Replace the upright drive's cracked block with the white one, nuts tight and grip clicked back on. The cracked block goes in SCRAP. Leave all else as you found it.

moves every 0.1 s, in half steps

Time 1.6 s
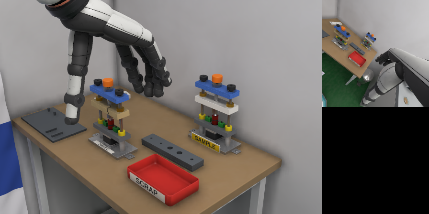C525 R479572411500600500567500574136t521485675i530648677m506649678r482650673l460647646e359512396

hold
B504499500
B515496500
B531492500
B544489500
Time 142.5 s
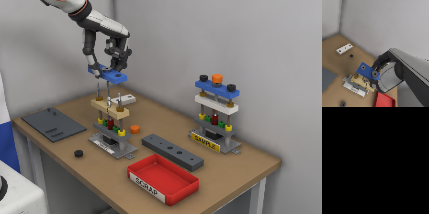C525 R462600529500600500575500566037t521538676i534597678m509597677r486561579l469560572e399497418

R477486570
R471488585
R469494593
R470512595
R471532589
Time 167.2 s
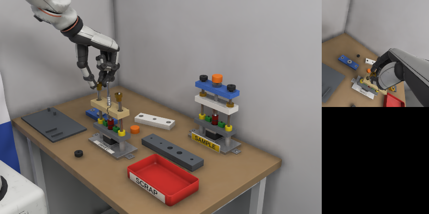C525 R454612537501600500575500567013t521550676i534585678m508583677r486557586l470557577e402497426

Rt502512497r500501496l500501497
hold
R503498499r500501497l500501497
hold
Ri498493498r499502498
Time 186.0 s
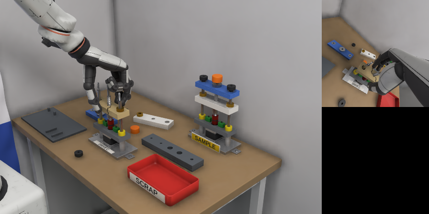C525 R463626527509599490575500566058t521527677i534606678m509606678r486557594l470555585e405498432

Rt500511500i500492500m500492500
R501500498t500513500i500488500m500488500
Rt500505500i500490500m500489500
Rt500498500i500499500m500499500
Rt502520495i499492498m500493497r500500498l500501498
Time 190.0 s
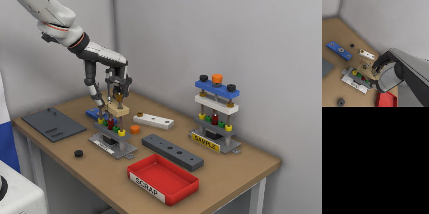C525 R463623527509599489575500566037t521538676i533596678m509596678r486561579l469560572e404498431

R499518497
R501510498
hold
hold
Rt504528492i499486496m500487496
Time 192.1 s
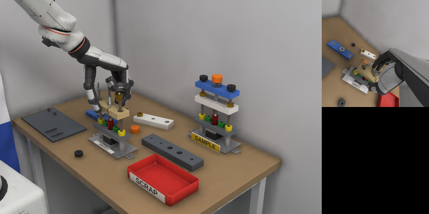C525 R463626527509599490575500566058t521527677i534606678m509606678r486558592l470555585e405498432

R501466498503500504500t500503500i500496500m500497500r500499502
R501440498504500505500t500509500i500490500m500492500
R502420497504500505500t500512500i500487500m500488500
R503420495504500505500t500501500i500498500m499500500
R505432491504500505500t501513497i499493498m499494498r500500498l500500498
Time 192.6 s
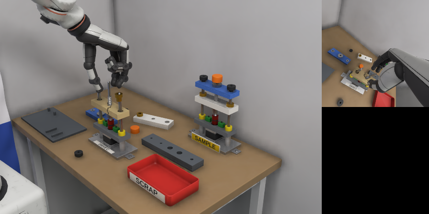C525 R463608526506600494575500566042t521535677i534597678m509599678r486557594l470555585e401497422

R517450477504500505500t500501500i500497500m500498500r499500500l500501500
R530468459504500505500t500503500i500496500l500501500
R536480451504500505500t499499501m500497501r500500501l500500501
R533488452504500505500t501516496i499492498m500493498r500500499l500500499
R525502468504500505500t500501500i500499500m500498500r501500500l501499500
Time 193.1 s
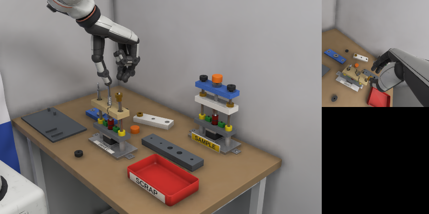C525 R470602516501600499575500566021t522547675i533589677m509591677r486557593l469556584e396497413

R512518482505500503500t501510498i500495499m500495499r500500499l501500499
R504516493502500501500t499492502i501504501m500502501r500500501l501500501
Rm500502501
hold
Ri500502500
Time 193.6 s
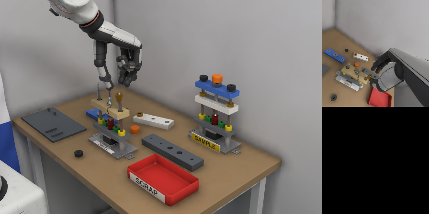C525 R471604515500600500575500566030t521541676i534592678m509592678r486557594l470556585e395497413

R501502498
R500520496
R498536495
R498538495
R499528497
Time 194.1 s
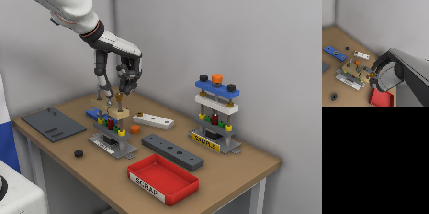C525 R471611515500600500575500566031t521541676i534593678m509593678r486557594l470556585e397497415

R499514497
hold
hold
Rt500502500i500498500m500497500
Rt500508500i500492500m500491500
Rt500512500i500489500m500488500
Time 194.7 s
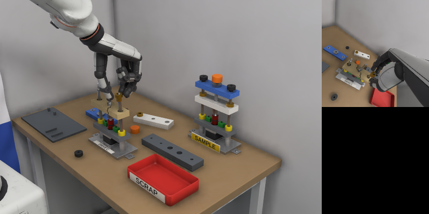C525 R471612515500600500575500566026t521543676i534590678m509589678r486557594l470556585e397497416

Rt500501500i499500500m500499500
Rt501502499i499500499m500500498r500500498l500500498
Rt501505497i499498498m500498497r500500496l500500496
Rt501511496i499494498m500495497r500500496l501500496
Rt501509497r500500496l501501496
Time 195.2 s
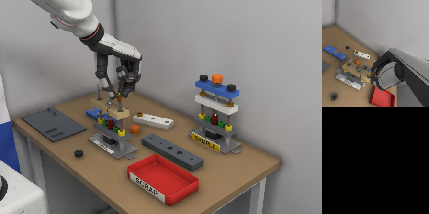C525 R471612515500600500575500566013t522552674i533587677m509585677r486557590l470556582e397497416

Rt501507498i499494498m500495498r500500496l501501496
Rr500500496
Rr500501496l500501497
R499500497t500506499r500501496l500501497
Ri499494499r500501496l500501497
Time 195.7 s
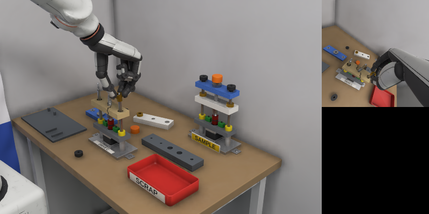C525 R471612515500600500575500566011t522553674i533587677m509585676r486557584l470557576e397497416

Rm499495499r500501496l500501497
Rt501507498i499493498l500501497
R499498497m499494498r499502498l500501498
R499492497t501508498i499492498m500494498
R499484497r499502499
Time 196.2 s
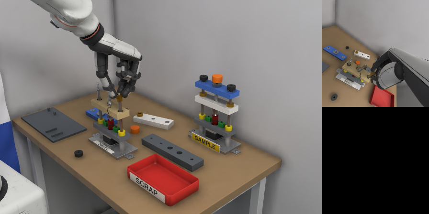C525 R471612515500600500575500566010t522554674i534586677m508584677r486559580l469559573e397497416

R499474497t500506498r500502499
R499464497t500504499m500494498
R500464500t500503499i499496499m500497499
R500470500m500498500
R500482500t499490504i501504502m501503503r500496514l501496512
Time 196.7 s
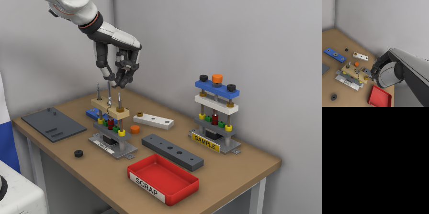C525 R471604515500600500575500566000t523562672i532578676m508577675r486561579l469559572e395497412

Rt499489504i501506502m500505503
Rt500497502i501502501m500501501r500498510l501498508
R501500498t500498501i501499500m500500501r500500504l500500503
Rt500503500i500499500m500498500r500500501
Rt499495501i500501501m500503501
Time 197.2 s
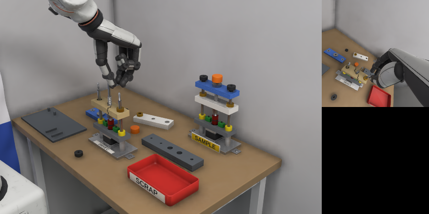C525 R471603515500600500575500566005t522554676i534582678m509580678r486557593l469555584e395497412

R497498501t499491501i500507501m500509500
R494496506t500485500i500512500m500514500
R491492511t500483500i500516500m500517500
R489490517t500482500i500517500m500517500
R486488522t500486500i500513500m500513500
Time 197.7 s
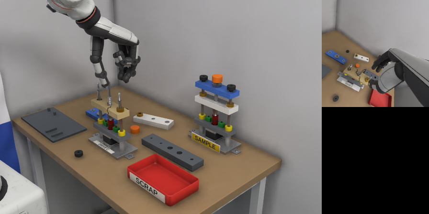C525 R468602518500600500575500566048t521532677i534601678m509601678r486557593l469555584e395497412

R483486527
R480484528
R481484526
R486488522
R489494517
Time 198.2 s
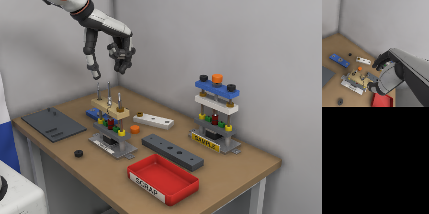C525 R464598525500600500575500566058t521527677i534606678m509606678r486557593l469555584e397497414

R493500512
R493508508
R495512504
R498512499
hold
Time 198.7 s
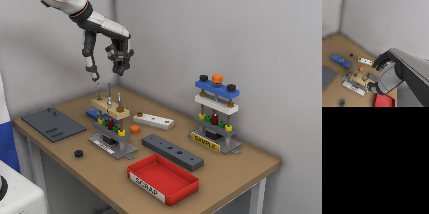C525 R463601526500600500575500566058t521527677i534606678m509606678r486557593l469555585e398497416

R501502498
hold
hold
R498516499497500498500
R498536499494500494500
R498556499494500494500
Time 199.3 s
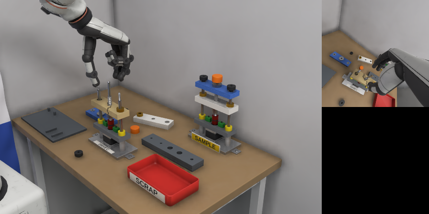C525 R463606527503600497575500566058t521527677i534606678m509606678r486557593l469555585e399497419

R497562501494500494500
R498566499492500493500
R498560499495500493500
R498552499495500493500
R498542499494500494500
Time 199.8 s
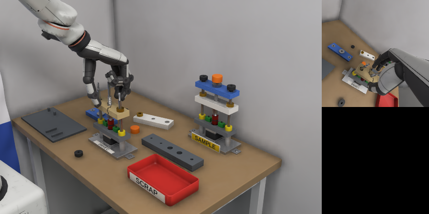C525 R463621527508599491575500566058t521527677i534606678m509606678r486557593l469555585e404497429

R500530500
R498518499
hold
hold
hold
R501498498t500504500i500497500m500497500
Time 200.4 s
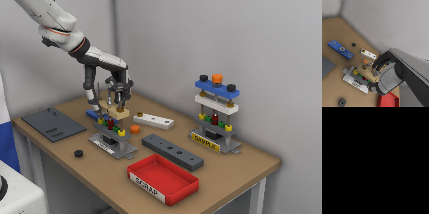C525 R462626527509599490575500566058t521527677i534606678m509606678r486557593l469555585e405498432

R501500498t500509500i500492500m500491500
Rt500513500i500488500m500488500
Rt500504499i500498499m500498499
Rt502519496i499492498m500492497r500501497l501501498
Rt504537487i498483495m499484493r500500496l501501496
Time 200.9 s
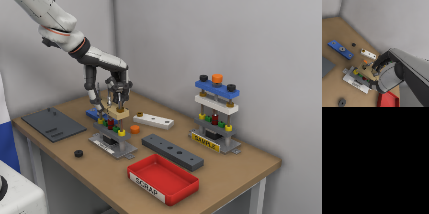C525 R462626527509599490575500566041t521536676i534598677m509598677r486557593l470555584e405498433

Rt505549480i497475493m499476490r500500496
Rr500500496l501501496
R501496498t505547481i497473492m499474490r500500496l501501497
Rr500500496l501501497
Rr500501496l500501497
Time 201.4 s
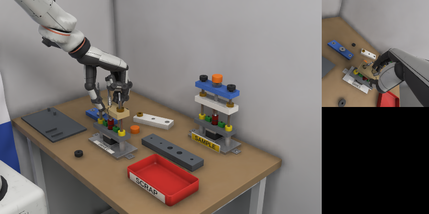C525 R463626527509599490575500566037t522539676i534597677m509597677r486557586l470557578e405498433

Rt505548480m499475490r499501496l500501497
Rt504546482i497475493m499477491r499501496l500501497
Rt504543483i497477493m499478491r499501497l500501497
R499492497t504541485m499479492r500501497l500501497
R499486497t504540485i498479493r500502498l500501498
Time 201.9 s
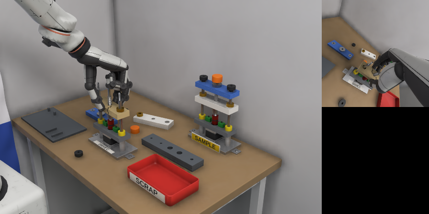C525 R463626527509599490575500566037t522539676i533597678m508597677r486558581l469559573e405498432

R500478500t503539486i498479494m500480493
R500470500t503538486r499502499
R501462498r499502499
R501458498i497480494
R501462498
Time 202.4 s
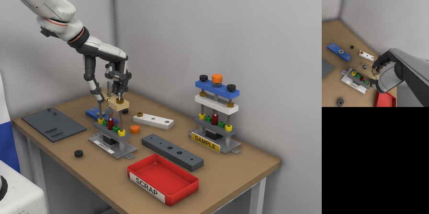C525 R463618527509599490575500566037t522539676i534597678m510597678r485561579l469560572e403497427

R501466498t503539486i497479494m498479492
R499476497
R499486497498502499500
R501492498498508499500
R502496501500514500500
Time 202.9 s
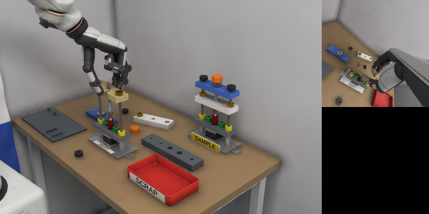C525 R463612527509599489577500564037t521538676i533597678m508597678r485561579l469560572e402497425

R500500500500512500500
Rt503538486i498480494m500480492
R499506497
R499510497
R501514498t504541485i498478494m499478492
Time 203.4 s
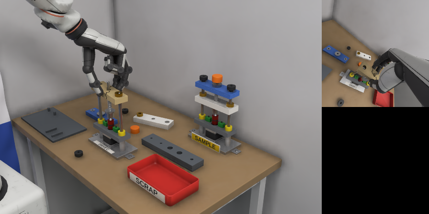C525 R462614527508599488580500560037t521539676i533597678m509597678r485561579l469560572e402497427

R501516498t505542484i498477493m499478491
R499518497
R499520497
R499526497500494500500t506541485i497479494
R501524498500490500500
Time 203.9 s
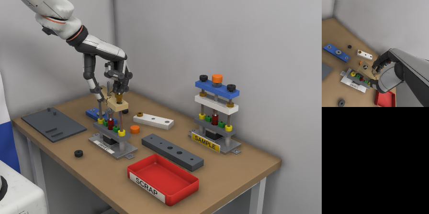C525 R462618527508599489580500561037t520539676i534597677m509597677r485561579l469560572e403497429

R500528496500490500500
R499530497500492500500
R499524497
R499516497
R499508497
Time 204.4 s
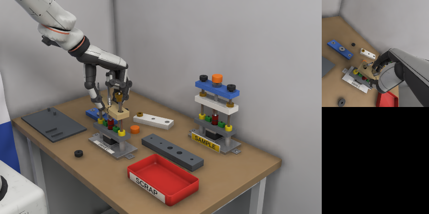C525 R463626527509599489575501566037t521539676i534597678m509597677r485561579l469560572e405498433

hold
R501500498502500501500
hold
hold
Rt504532489i498483495m500484494
Rt501511498i499494499m500494499
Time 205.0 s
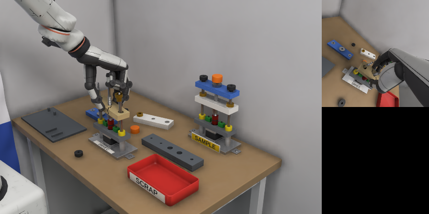C525 R463626527509599489575500566037t521538676i534597678m509597677r485561579l469560572e405498433

Rt500499500i500501500m500501500
Rt500499500
Rt500499500i500502500m500502500
Rt500499500i500502500m500502500
Rt500494500i500506500m500506500r500499502l500499502
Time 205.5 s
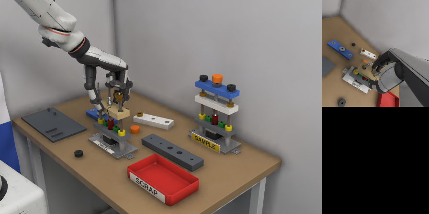C525 R463626527509599489575500566044t521535676i534600678m509600678r485561579l469560572e405498433

Rt500489500i500508500m500509500l500500504
Rt500492500i500506500m500506500r500497508l500498505
Ri500502500m500502500r500498506l501497508
Rl501498505
Rr501498505l501500504
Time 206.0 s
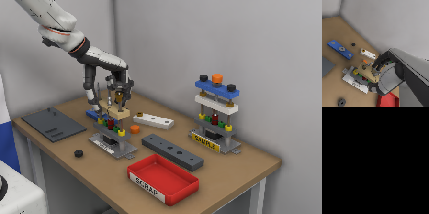C525 R463626527509599489575500566059t521526676i534606678m509607678r486558587l469557581e405498433

Rt501501500l501500502
Rr500499504l501500502
Rr500500503l500499502
R501496498l500499502
R501484498502500501500r500501502
R501466498505500503500t500502500i500497500m500498500
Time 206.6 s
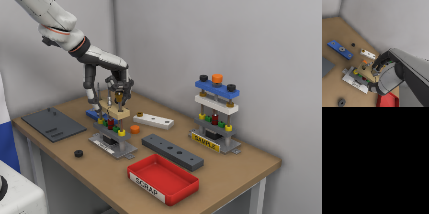C525 R463625527509599490575500566058t522527676i534606678m509607678r486556593l469556584e405498432

R502440497505500503500t500508500i500492500m500492500
R502420497504500505500t500511500i500488500m500489500l501500500
R502418497504500505500t500511500i500489500m500489500
R505430491504500505500t500504500i499498500m500498500
R518450476504500505500t501520495i498491498m500491497r500501497l500500497
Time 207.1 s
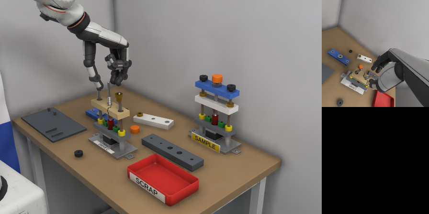C525 R463606526505600495575499566034t522539676i534594678m509595678r486557594l470556584e400497420

R530470459504500505500t500501500i500499500m500498500r499500500l500500501
R536482451504500505500t500508498i500494499m500495499r500500499l500500499
R532488454504500505500t502520493i499487496m500488496r500500497l500501498
R523502467504500505500t499495502i500502501m500502501r500500501l500500501
R512516482503500504500t499489503i501506502m500505502
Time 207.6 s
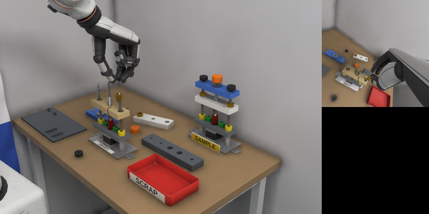C525 R470602516501600499575500566004t523558671i532583675m509584674r486557591l469556582e395497413

R507514492l500500502
Rl501500501
hold
R498500499
hold
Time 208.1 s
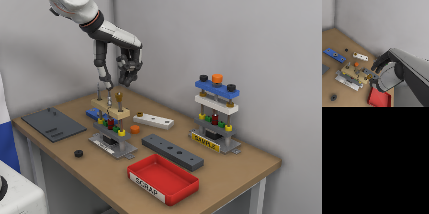C525 R471604515500600500575500566031t521540676i534592678m509593678r486557594l470556585e395497413

hold
R501520498502500501500
R500540496
R500542496
R501528498
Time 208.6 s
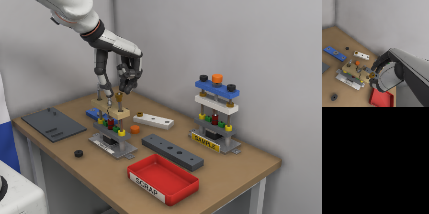C525 R471611515500600500575500566031t521540676i534592678m509593678r486557594l470556585e397497416

R500514500
hold
hold
hold
hold
R499500497t500503500i500497500m500498500
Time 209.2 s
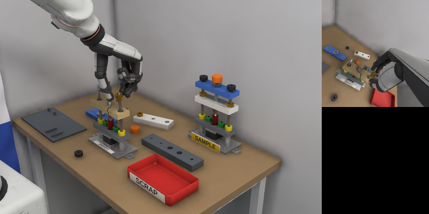C525 R471613515500600500575500566031t521540676i534592678m509593678r486557594l470556585e398497417

Rt500509500i500491500m500492500
Rt500512500i500488500m500489500
R501498498i500494499m500490500
Rt500503500i500500499m500501500
Rt500501499i499496499m500498499
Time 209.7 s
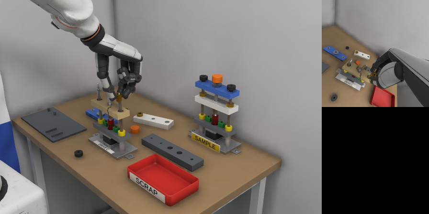C525 R471613515500600500575500566014t521550677i534585678m509586678r486557594l470556585e398497417

Rt501507498i499493499m500496498r500500497l500500497
Rt501512496i498490498m500492497r500500496l501500496
Rt501513496i498490497m500492497r500500496
Rt501514496i498490497m499492497r500500496l501501496
Rr500500496
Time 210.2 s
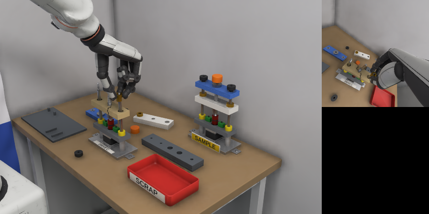C525 R471613515500600500575500566011t521551676i534583679m509584678r486557589l470556580e398497417

Rr500500496l501501497
Rr500501496l500501497
hold
R501492498r500501496l500501497
R501484498
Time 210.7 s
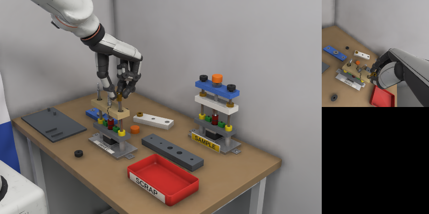C525 R471612515500600500575500566011t521551676i534582679m508584678r486558584l470558576e398497417

R501472498r499501497l500501497
R501466498
R500464500r499502498l500501498
R500466500
R501478498
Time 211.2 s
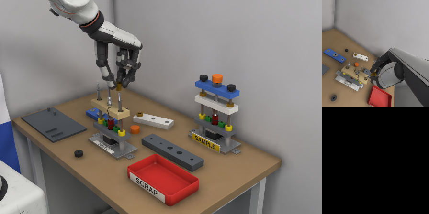C525 R471603515500600500575500566011t521551676i534582679m508583678r485560580l469559573e395497413

Rr500502499
hold
R500498500
R500496500
R502484501
R506474506500498500500
